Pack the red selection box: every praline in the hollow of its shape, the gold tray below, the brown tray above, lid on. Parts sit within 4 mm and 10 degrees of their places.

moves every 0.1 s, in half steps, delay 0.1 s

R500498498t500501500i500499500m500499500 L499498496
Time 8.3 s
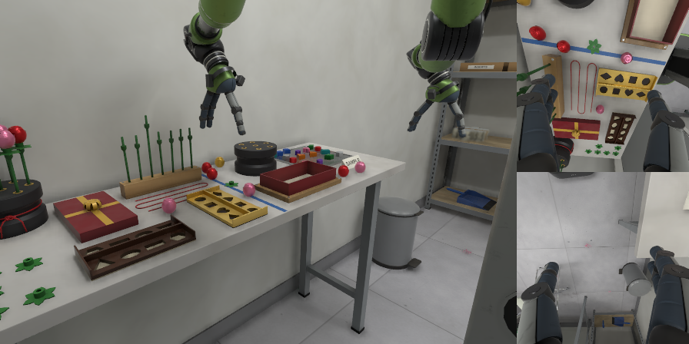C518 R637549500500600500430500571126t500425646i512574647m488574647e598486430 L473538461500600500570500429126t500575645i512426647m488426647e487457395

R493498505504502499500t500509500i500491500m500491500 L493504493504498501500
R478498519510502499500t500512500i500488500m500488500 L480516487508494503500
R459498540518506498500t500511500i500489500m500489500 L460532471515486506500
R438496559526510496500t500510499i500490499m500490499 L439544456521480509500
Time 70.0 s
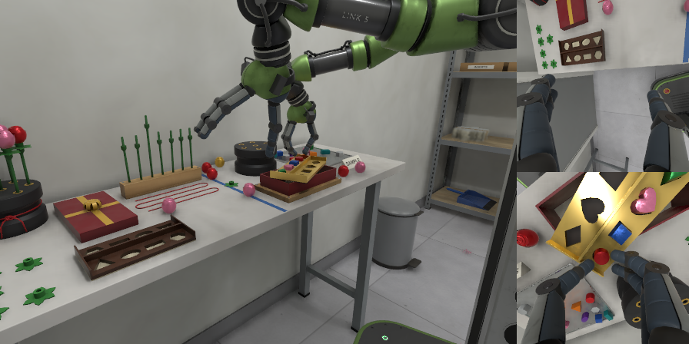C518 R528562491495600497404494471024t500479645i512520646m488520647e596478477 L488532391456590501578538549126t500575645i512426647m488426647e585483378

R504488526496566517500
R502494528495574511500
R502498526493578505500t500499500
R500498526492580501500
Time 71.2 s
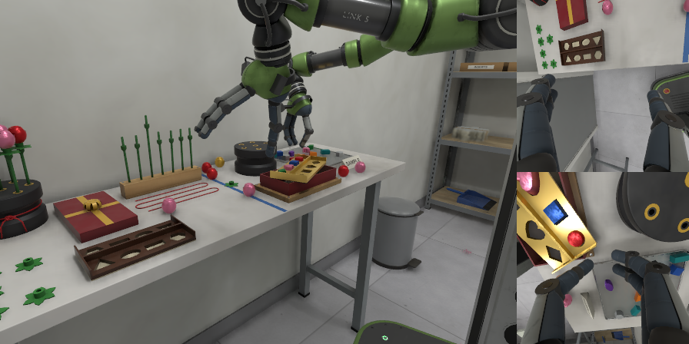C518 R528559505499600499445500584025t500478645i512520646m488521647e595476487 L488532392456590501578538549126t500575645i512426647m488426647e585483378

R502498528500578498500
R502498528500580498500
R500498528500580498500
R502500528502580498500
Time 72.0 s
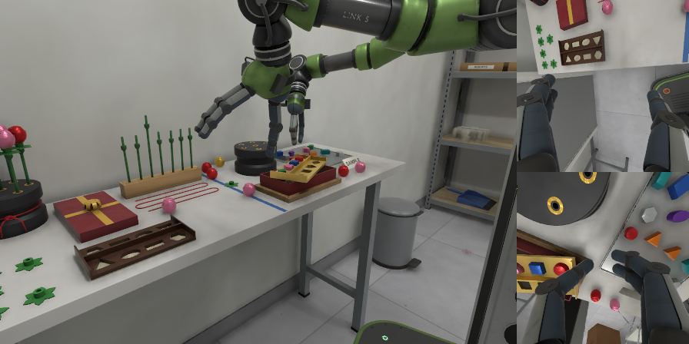C518 R528559515501600498536501593025t500478645i512520646m488521647e604479488 L488532392456590501578539549126t500575645i512426647m488426647e585483378

R502498528502580500500
R502498528504578499500
R500500528504578497500
R500498528504578497500
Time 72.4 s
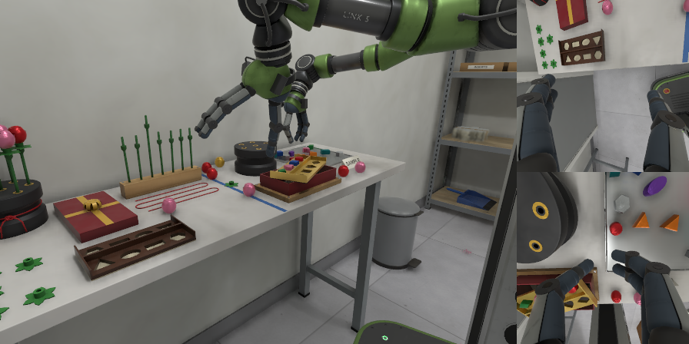C518 R528559521502600498579499562025t500478645i512520646m488521647e610481485 L488532392456590501578539549126t500575645i512426647m488426647e585483378

R500498528504580497500
R500498526504580499500
R502504526504580499500
R500510526504578499500
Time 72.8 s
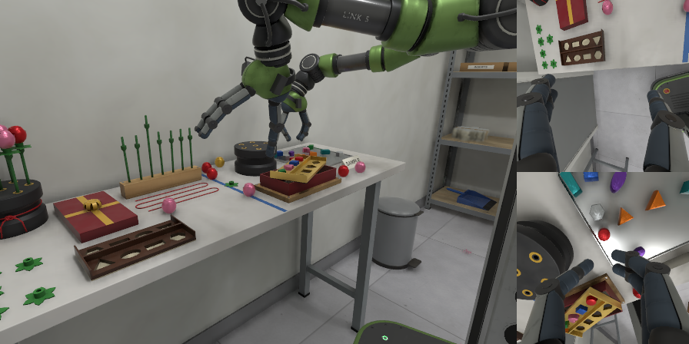C518 R528559525503600499597497524025t500478645i512520646m488521647e613482483 L488532392456590501578539549126t500575645i512426647m488426647e585483378

R501530524504570499500
R501556518502556500500
R502568512502536500500
R501560506502520500500
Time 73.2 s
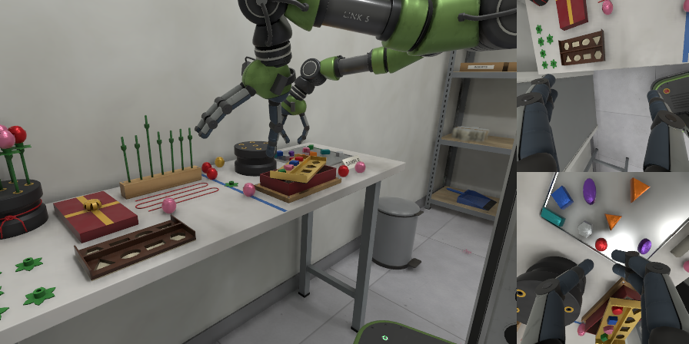C518 R528563530504600499598496482025t500478645i512520646m488521647e613482483 L488532392455590501578539549126t500575645i512426647m488426647e585483378

R500540502
R502520500
hold
hold
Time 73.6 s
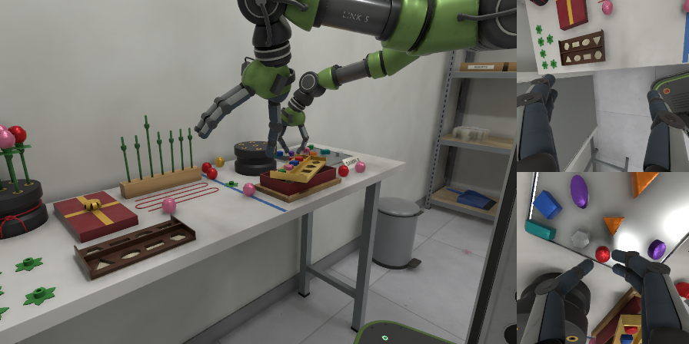C518 R528572531504600499596496473025t500478645i512520646m488521647e610481484 L488532392456590501578539549126t500575645i512426647m488426647e585483378

hold
hold
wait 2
R502510500
R502522500
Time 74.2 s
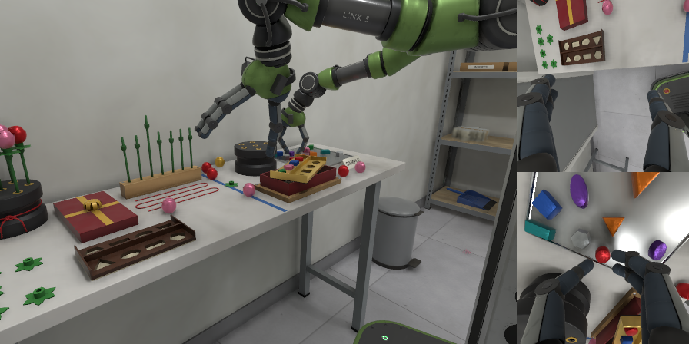C518 R528572531504600499596496474025t500478645i512520646m488521647e610481484 L488532392456590501578539549126t500575645i512426647m488426647e585483378

R502528500
R502528500498500500500
R502524498
R502518498
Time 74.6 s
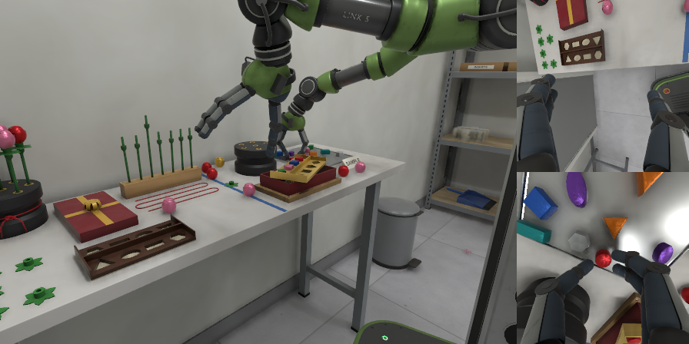C518 R528576531504600499596496474025t500478645i512520646m488521647e608481486 L488532392456590501578539549126t500575645i512426647m488426647e585483378

hold
hold
R502500500
hold
hold
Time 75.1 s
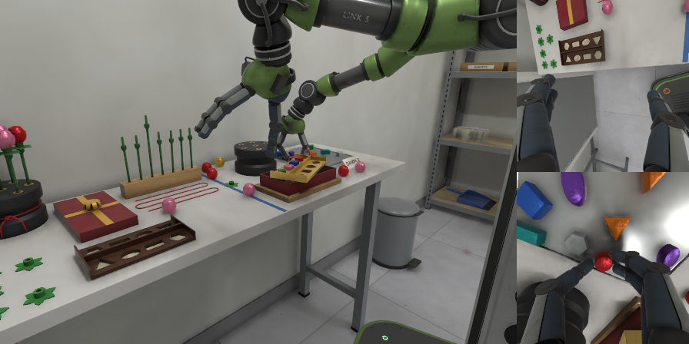C518 R528579531504600498596496474025t500478645i512520646m488521647e607480486 L488532392456590501578539549126t500575645i512426647m488426647e585483378

Rt500503500i500496500m500495499
Rt500504500m500494499
Rt500504500i500495500m500495500
Rt500499500i500495500m500501500
Rt500502499i500499499m500499499
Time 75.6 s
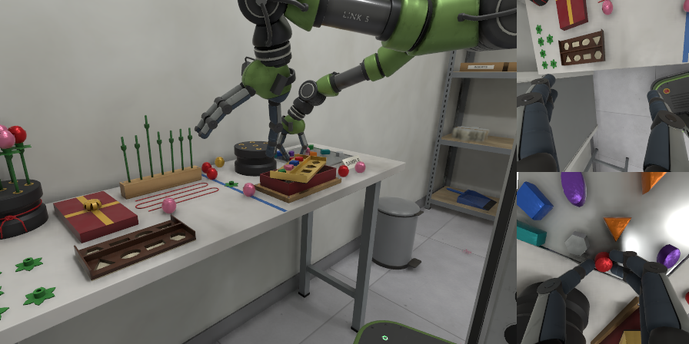C518 R528579531504600498596496474020t500480646i512517647m488518647e607480487 L488532392456590501578539549126t500575645i512426647m488426647e585483378

Rt500506498i500497498m500496498
R502496500t500505499i500499499m500497499
R500484500t500503500m500498500
R502466498
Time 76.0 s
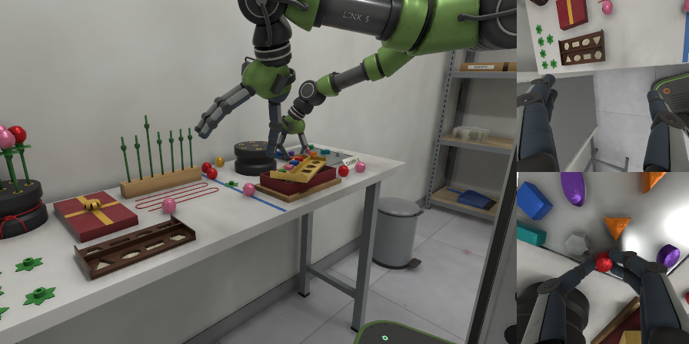C518 R528578531504600498596496474019t500481645i512517646m488518646e607480487 L488532392456590501578539549126t500575645i512426647m488426647e585483378

R501442494500498500500t500503499i500497499m500497499
R502422484500496500500m500496499
R500412458500490500500t500504498
R500414429500484500500i500496499
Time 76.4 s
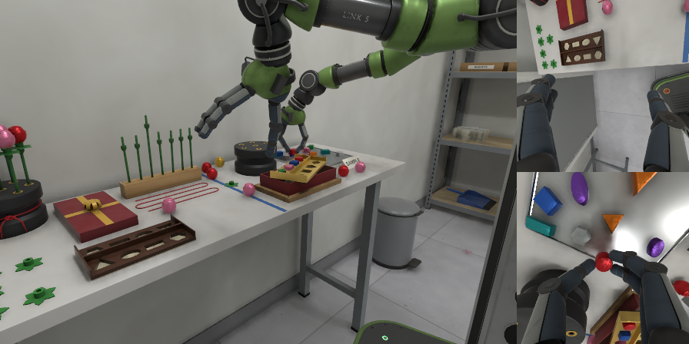C518 R527567528504600499597496476019t500481645i512517646m488517646e613482482 L488532392456590501578539549126t500575645i512426647m488426647e585483378

R498436399500478500500t500505499
R500462381500474500500t500505499m500496499
R498484369500472500500
R497494365500472500500
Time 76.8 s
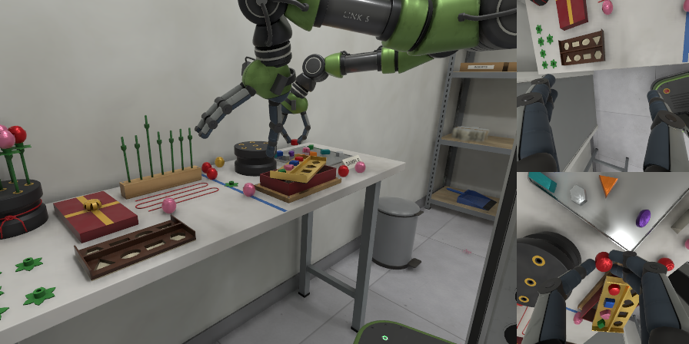C518 R527558512504600500599496488019t500481645i512517646m488517646e619483477 L488532392456590501578539549126t500575645i512426647m488426647e585483378

R497498363500470500500m500495499
R497500363498470500500
R499500365498470500500
R499500365498472500500
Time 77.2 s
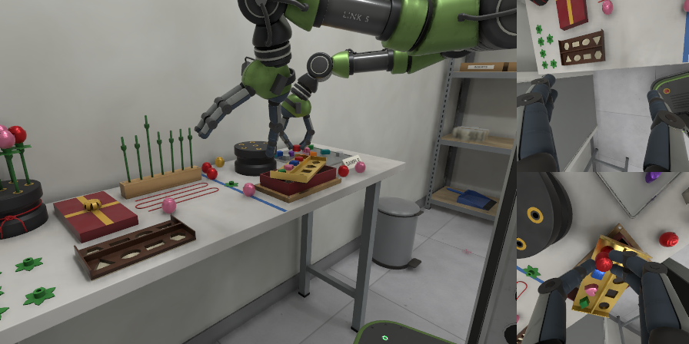C518 R526558489504600501600496506018t500481645i512517646m488517647e624484474 L488532392456590501578539549126t500575645i512426647m488426647e585483378

R497500365498472500500
R498502367498472500500
R497506377498472500500
R499512391498476500500
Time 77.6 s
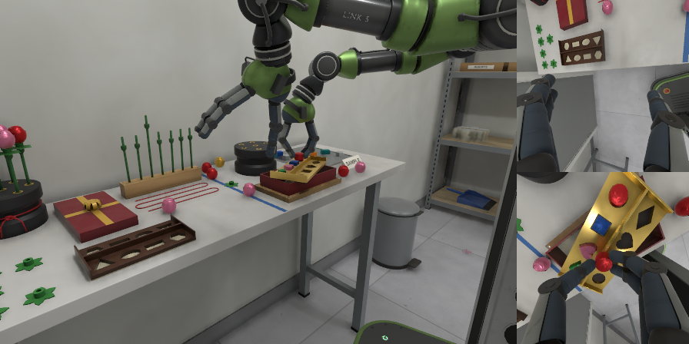C518 R525559463504600502597496524018t500481645i512517646m488517647e624484472 L488532391456590501578539549126t500575645i512426647m488426647e585483378

R499518421498482500500
R501520451
R503516477
hold
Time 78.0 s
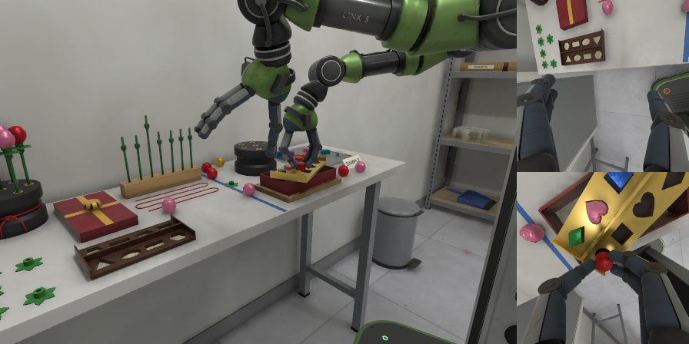C518 R524562453504600502595496532018t500481645i512517646m488517647e622484471 L488532391456590501578538549126t500575645i512426647m488426647e585483378

hold
hold
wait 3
R502508502502498500500
R503518504
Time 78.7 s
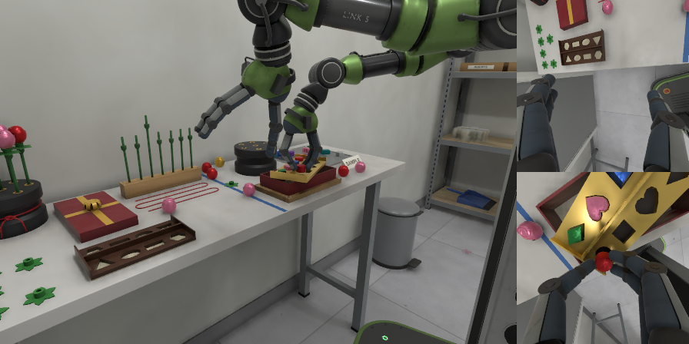C518 R524562452504600501595496532018t500481645i512517646m488517647e621484471 L488532391456590501578539549126t500575645i512426647m488426647e585483378

R503522504
R502518502
hold
R504504499
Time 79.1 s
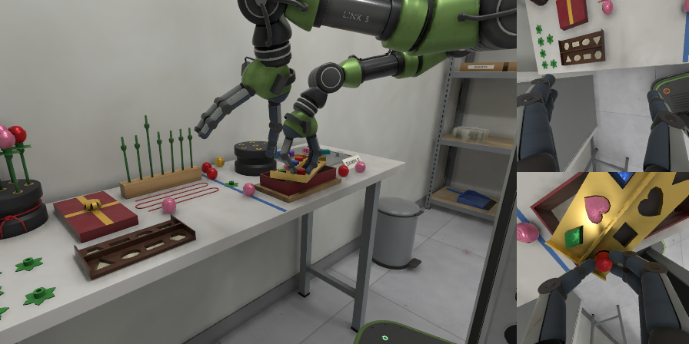C518 R524566453504600502594496533018t500481645i512517646m488517647e620484471 L488532391456590501578538549126t500575645i512426647m488426647e585483378

hold
hold
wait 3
Rt500502499i500498500m500498499
Rt500499500i500499500m500499500
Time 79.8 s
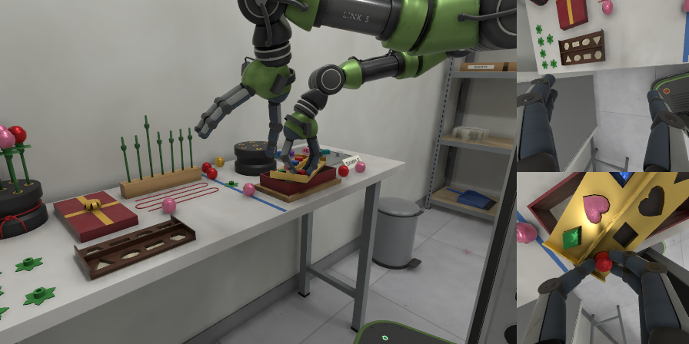C518 R524566453504600502594496533018t500481645i512517646m488517647e620484471 L488532391456590501578539549126t500575645i512426647m488426647e585483378

Rt500498500i500501500m500502500
Rt500498500i500503500m500503500
hold
Rt500499500
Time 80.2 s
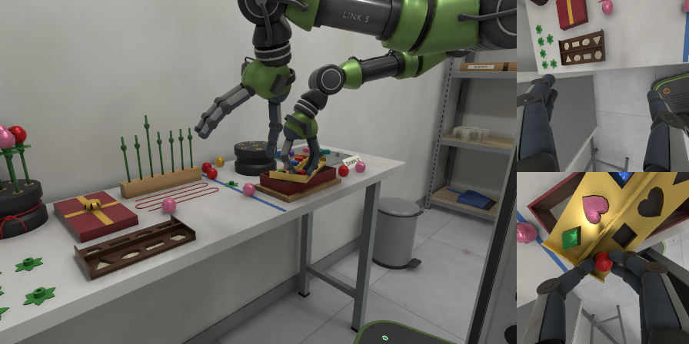C518 R524566453504600502594496533022t500480645i512518647m488519647e620484471 L488532391456590501578539549126t500575645i512426647m488426647e585483378

R502490500
R502476500
R504464514500504502500m500501500
R509460537500510502500
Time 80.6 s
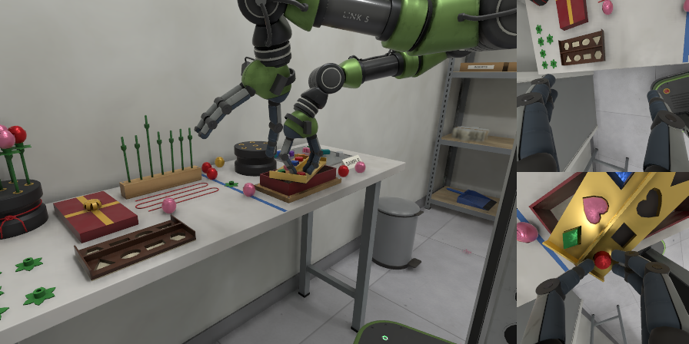C518 R524565453504600502594496533024t500479645i512520647m488520647e621484471 L488532391456590501578538549126t500575645i512426647m488426647e585483378

R516466569500518502500
R522478600500526500500
R527488623500532500500i500501500
R529494635500536500500t500499500
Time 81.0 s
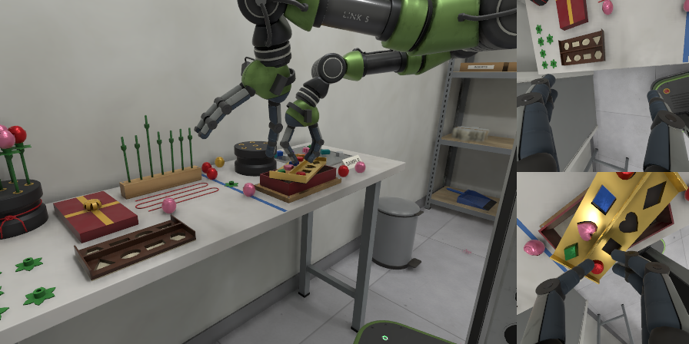C518 R526559462503600502597497524025t500479645i512520647m488521647e626484472 L488532391456590501578538549126t500575645i512426647m488426647e585483378

R529498637502536500500
R531500637502536500500
R529500637502536500500
R529498637500536502500
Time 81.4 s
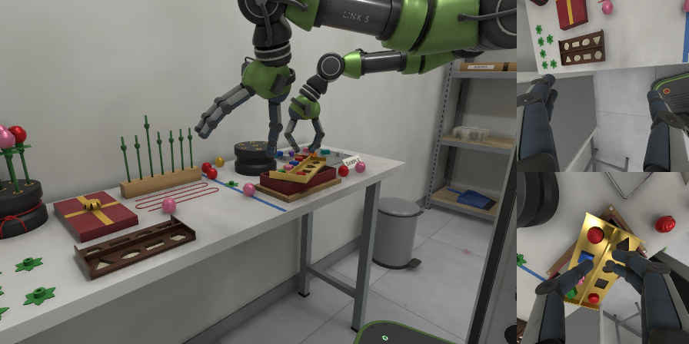C518 R531558486504600500600496503026t500478645i512521647m488521647e630484472 L488532392456590501578539549126t500575645i512426647m488426647e585483378

R529498637502536502500
R530500639502536500500
R530500639502536500500
R530500639502536500500
